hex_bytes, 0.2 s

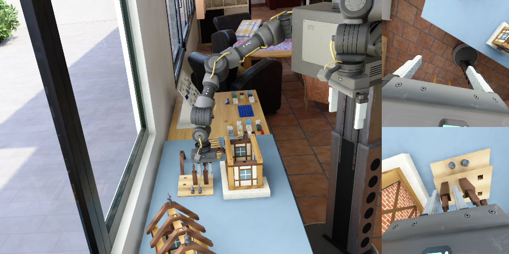R -21 904 1426, 0 100 0, -100 0 6, 34. L 378 439 927, 0 100 0, -21 0 98, 110. Base. Camera 978, -4 42 91, 100 10 0

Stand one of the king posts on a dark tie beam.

800800800800800800FFF800800800800800800000800800800
